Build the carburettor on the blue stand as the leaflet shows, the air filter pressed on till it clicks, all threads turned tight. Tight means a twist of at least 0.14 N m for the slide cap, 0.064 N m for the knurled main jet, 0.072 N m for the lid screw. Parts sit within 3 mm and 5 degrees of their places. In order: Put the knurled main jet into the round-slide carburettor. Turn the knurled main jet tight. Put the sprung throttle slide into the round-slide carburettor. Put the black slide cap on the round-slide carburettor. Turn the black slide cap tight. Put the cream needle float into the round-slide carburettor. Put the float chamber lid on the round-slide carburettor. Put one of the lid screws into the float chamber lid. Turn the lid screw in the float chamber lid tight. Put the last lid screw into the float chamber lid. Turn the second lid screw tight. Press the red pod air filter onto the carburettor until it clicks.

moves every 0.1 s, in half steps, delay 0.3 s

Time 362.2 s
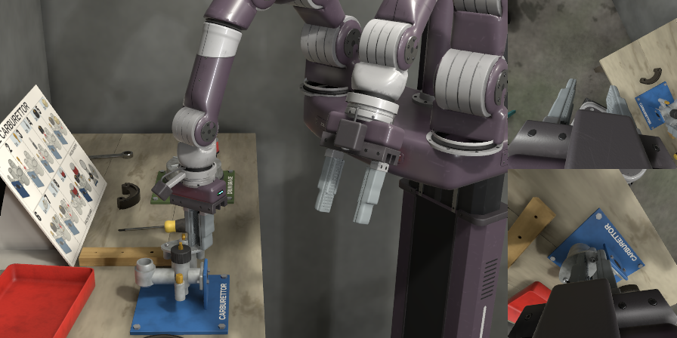C523 R474668558501600500587499450013e498552586 L530611473475591466420500560049e578518538

R500496502500412500500
R502496502500390500500
R502498502500384500500
R500500502498384498500
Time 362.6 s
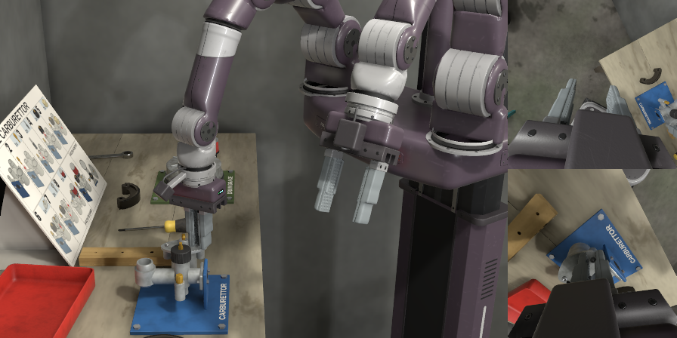C523 R474668559501600500590499455013e498552586 L530611473475591466420500560049e578518538

R500498502498386498500
R500498502500386498500
R500498502500384500500
R500498502500384500500
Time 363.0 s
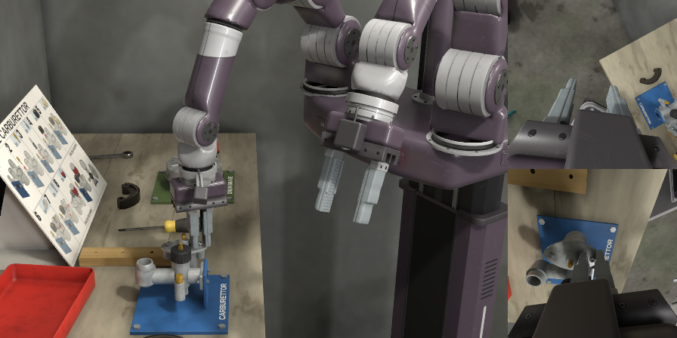C523 R474668558500600500591499542013e498552586 L530611473475591466420500560049e578518538

R500498502500384500500
R500498502500384498500
R500500502500386498500
R500500502500384498500
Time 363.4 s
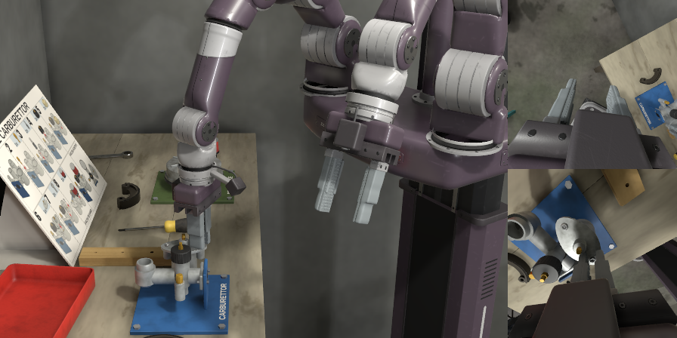C523 R474668558500600501540499592013e498552586 L530611473475591466420500560049e578518538

R502498502498384498500
R502498502498384500500
R501498504500386500500
R500498502500386500500
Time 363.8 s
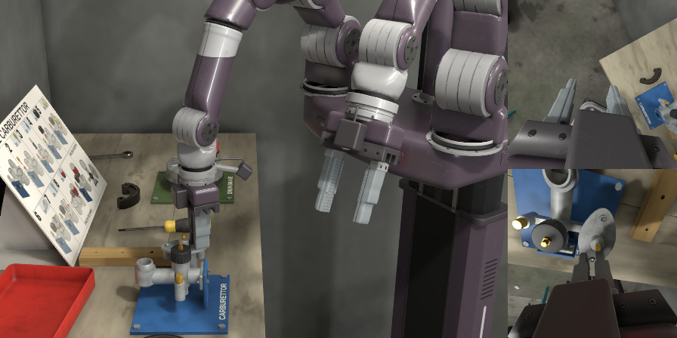C523 R474668558500600501449499586013e498552586 L530611473475591466420500560049e578518538

R500498502500386498500
R500498502500386498500
R500498502498386500500
R500498502498386500500
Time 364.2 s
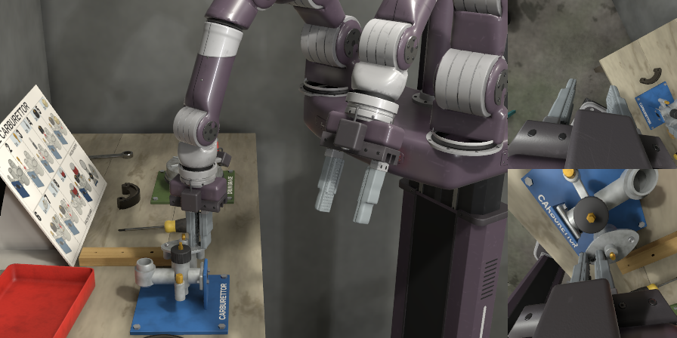C523 R474668558500600500402499520013e498551586 L530611473475591466420500560049e578518538

R502498502500384500500
R500498502500386500500
R500500502500386500500
R500500502500386498500
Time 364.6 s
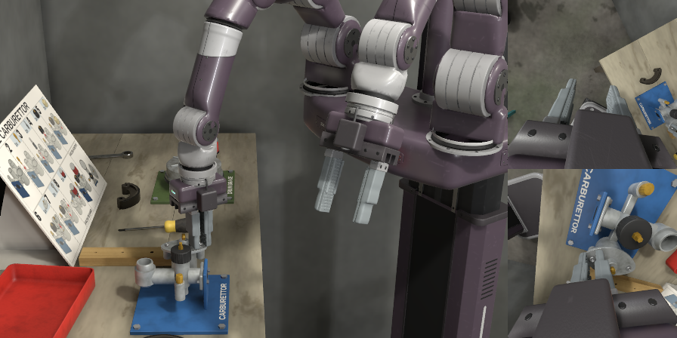C523 R474668559500600500420500440013e498551586 L530611473475591466420500560049e578518538

R502500502498384498500
R500500502498384498500
R500500502500392500487
R500498502500432500500
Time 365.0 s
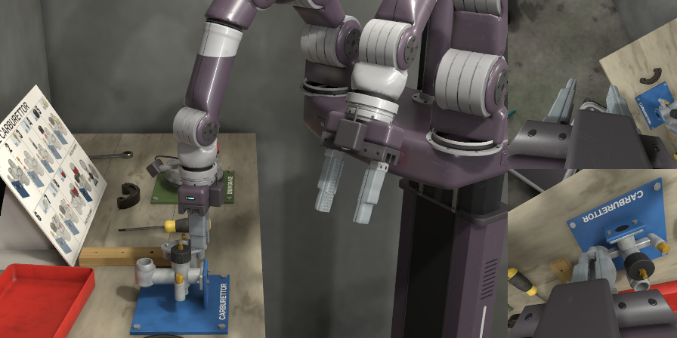C523 R474668558500600500490500401013e498552586 L530611473475591466420500560049e578518538

R503498503500474500500
hold
R501498504500508500500
R501498504500546500500
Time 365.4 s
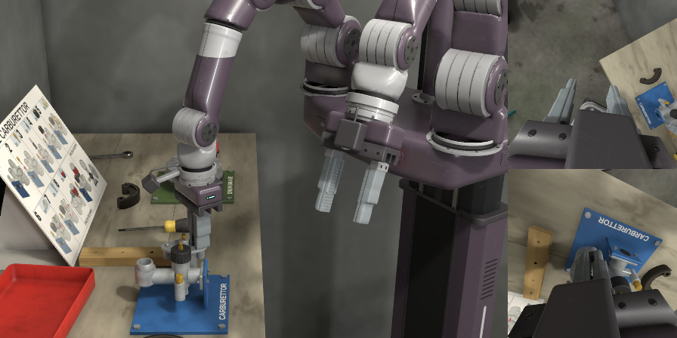C523 R474668558500600500557500418008e498552586 L530611473475591466420500560049e578518538

R501498504500588500500
R501498504500612500500
R501498504500616502500
R501498504500614502500
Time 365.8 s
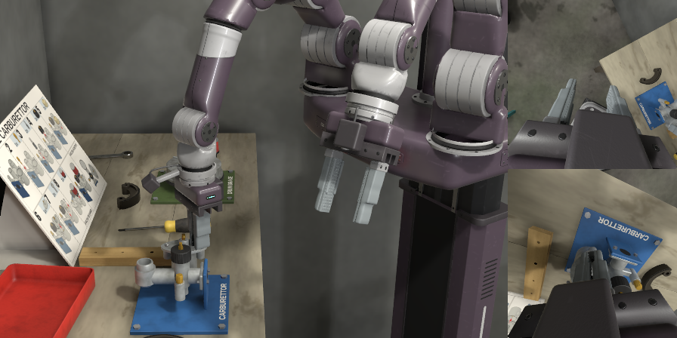C523 R474668558500600500548500412008e498552586 L530611473475591466420500560049e578518538

R502498502500614500500
R500498502500614500500
R500498502502614500500
R500498502502614500500
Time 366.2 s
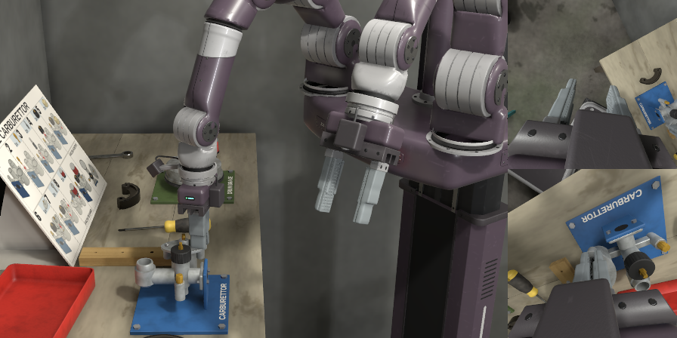C523 R474668558499600499468499405008e498551586 L530611473475591466420500560049e578518538

R500498502500616500500
R500498502500616500500
R500498502500614500500
R500498502500614502500
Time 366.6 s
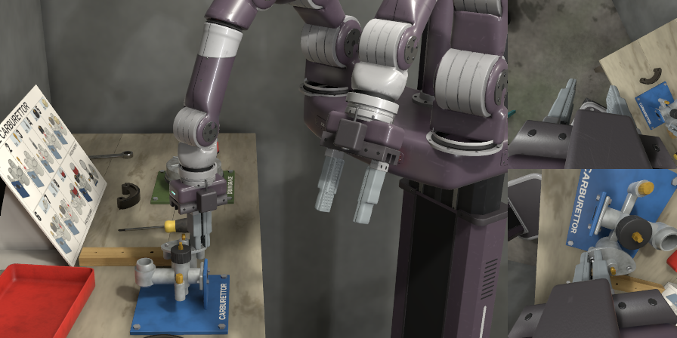C523 R474668558500600500408500460008e498552586 L530611473475591466420500560049e578518538

R500498502502616502500
R500498502500616500500
R500498502500616500500
R500498502500614500500
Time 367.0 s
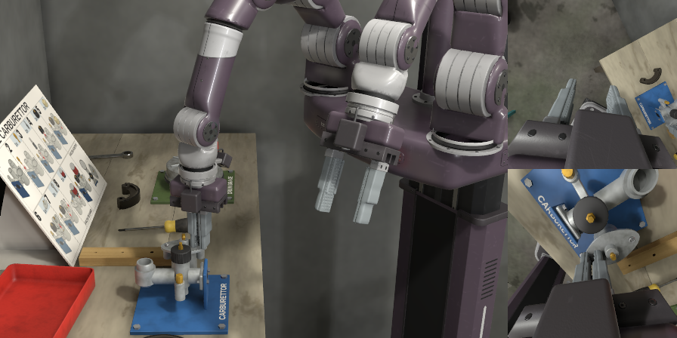C523 R474668558499600500409499541008e498552586 L530611473475591466420500560049e578518538

R498498502500614500500
R498498502502614502500
R498498502502616502500
R498498502500614502500
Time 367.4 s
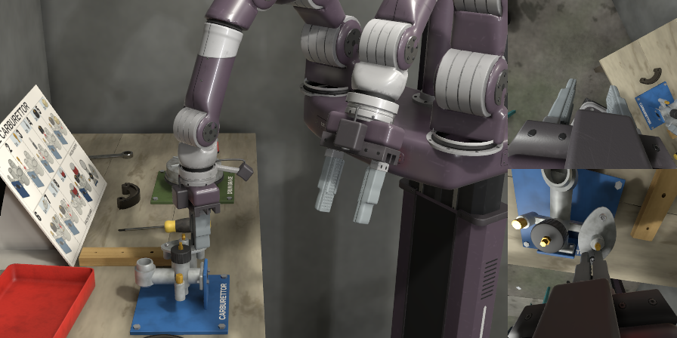C523 R474668558500600500470500595008e498552586 L530611473475591466420500560049e578518538

R499498504500616500500
R499498504500616502500
R501498504500616502500
R501498504500614502500
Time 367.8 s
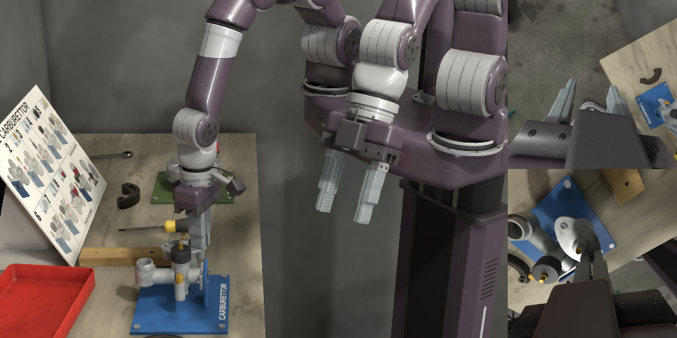C523 R474668558500600501550499587008e498552586 L530611473475591466420500560049e578518538

R501498504500614502500
R501498504500616502500
R501498504502606500500
R501498504502568500500
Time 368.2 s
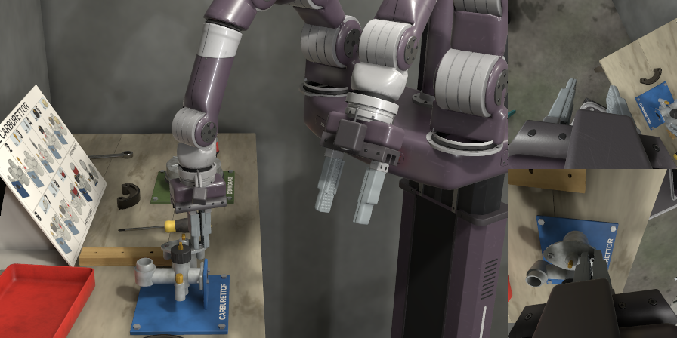C523 R474668558501600500598499521008e498552586 L530611473475591466420500560049e578518538

R501498504500528500500
hold
hold
R501498504500498500510
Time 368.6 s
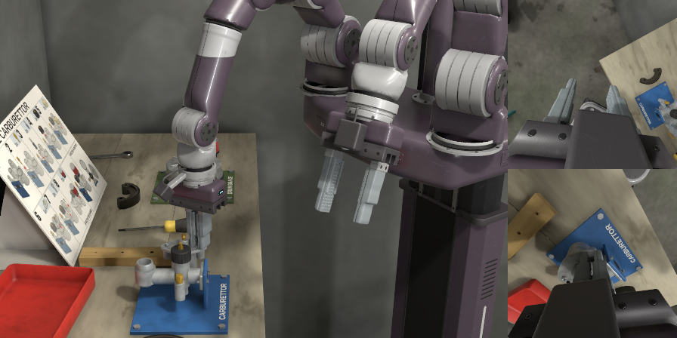C523 R474668558501600500588499452008e498552586 L530611473475591466420500560049e578518538

R501498504500498500505
R501498504500492500500
R499498504500454500500
R500496502500412500500
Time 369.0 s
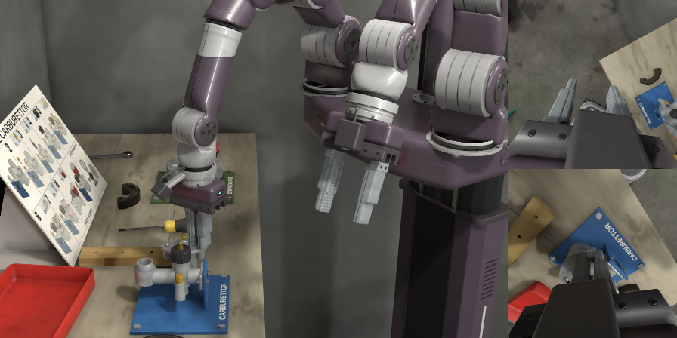C523 R474668558501600499587499450017e498552586 L530611473475591466420500560049e578518538

R500496500500390500500
R502498500500384500500
R502498502500384498500
R501498504500384498500
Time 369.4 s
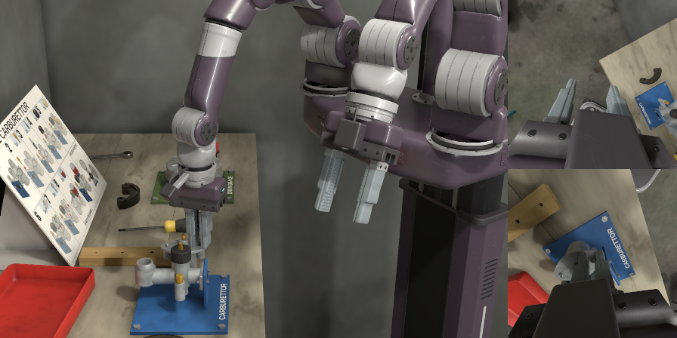C523 R474668559501600500598499480013e498552586 L530611473475591466420500560049e578518538

R498498502498384498500
R500500502498384498500
R500500502500386500500
R502498502500384500500
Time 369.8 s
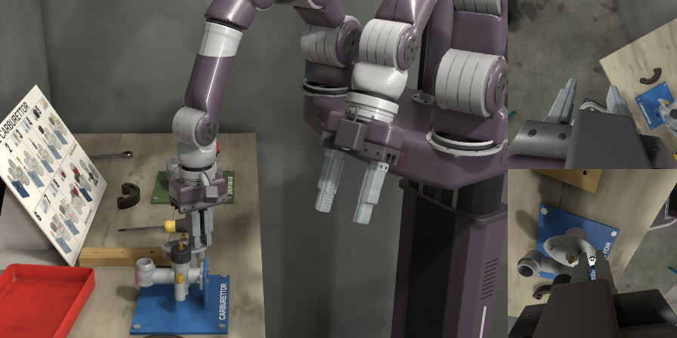C523 R474668558500600501581499559013e498552586 L530611473475591466420500560049e578518538

R502498502500386498500
R500498502500384498500
R500498502498384500500
R500498502498384500500
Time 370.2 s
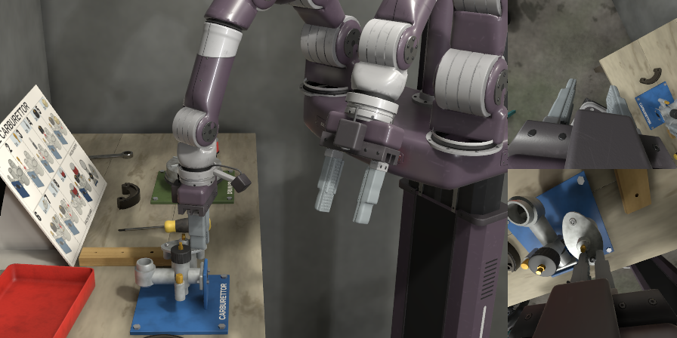C523 R474668558500600501510499600013e498552586 L530611473475591466420500560049e578518538

R501498504500384500500
R500498502500384500500
R500498502500384498500
R500498502500386498500
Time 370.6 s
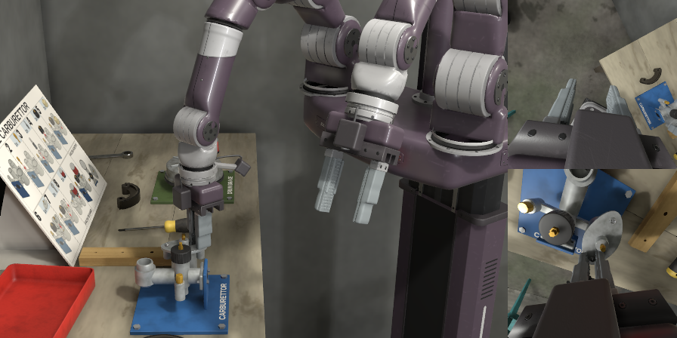C523 R474668558500600500433500574013e498551586 L530611473475591466420500560049e578518538

R500500502500386500500
R502500502500386500500
R502498502500386500500
R500498502498386498500
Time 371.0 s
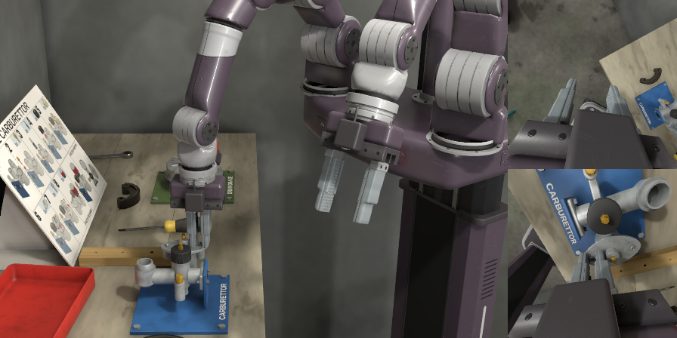C523 R474668558500600500400500509013e498551586 L530611473475591466420500560049e578518538

R500498502498386498500
R500498502500384500500
R500498502500384500500
R500500502500386500500
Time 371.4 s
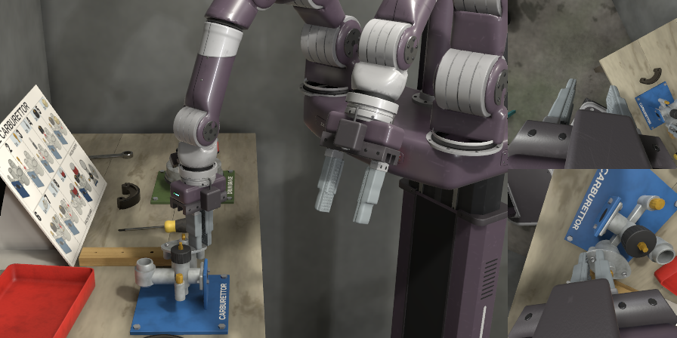C523 R474668558500600500434500425013e498551586 L530611473475591466420500560049e578518538

R500500502498386498500
R502500502498392498487
R502500502500430500500
R501500504500472500500
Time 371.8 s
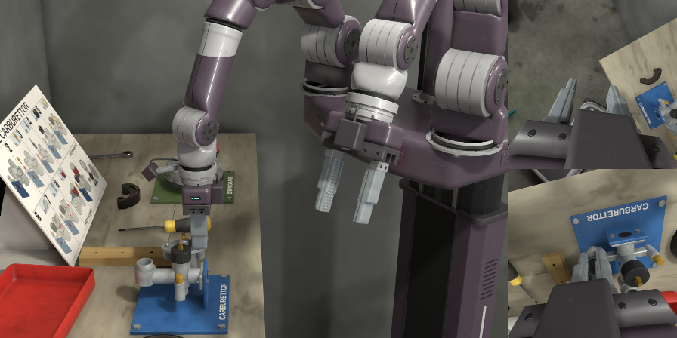C523 R474668558500600500511500401013e498551586 L530611473475591466420500560049e578518538

hold
R501500504500510500500
R501500504500548500500
R501500504500588500500
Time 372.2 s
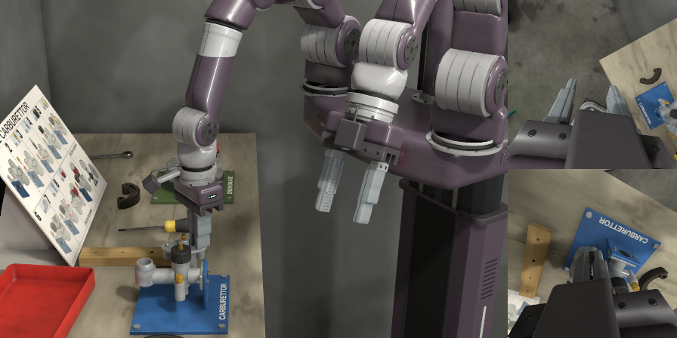C523 R474668558500600500559500419008e498552586 L530611473475591466420500560049e578518538

R501500504500612502500
R501500504500616502500
R500500502502614500500
R500500502502614500500
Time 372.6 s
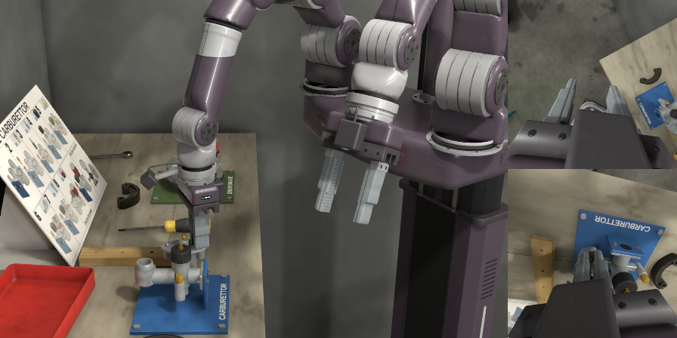C523 R474668558500600499530499405008e498552586 L530611473475591466420500560049e578518538

R500500502500614500500
R500500502500616502500
R500498502500614502500
R500498502500614500500
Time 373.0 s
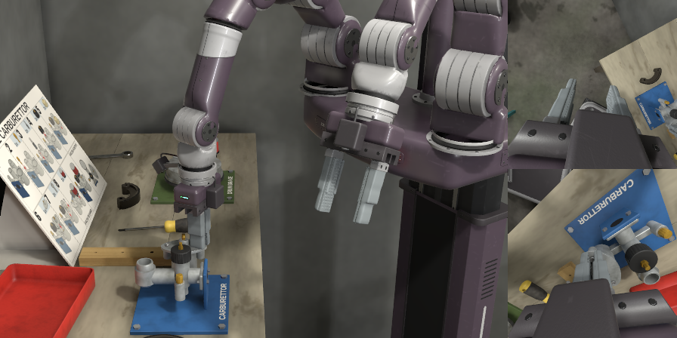C523 R474668558500600500450500414008e498552586 L530611473475591466420500560049e578518538

R500498502500616500500
R500498502500614500500
R500498502500614502500
R500498502500616502500
